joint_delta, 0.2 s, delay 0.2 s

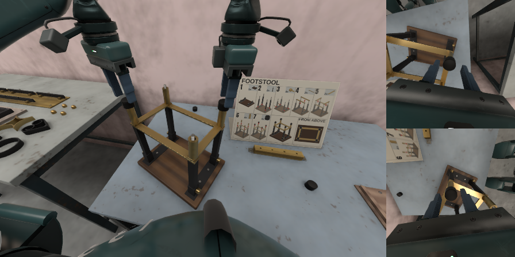R joints 139 13 -119 86 139 -83 139, 430 -33 323, 0 0 -100, -99 -15 0, 46. L joints 114 52 -83 104 112 -111 -150, 406 239 324, 1 0 -100, 46 89 0, 51. Torso joints 275. Base. Head 8 42. Camera 112 12 490, 74 10 -67, 14 -99 0

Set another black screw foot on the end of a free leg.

R508635522568447442275503 L557574450456383574442500 B500500500
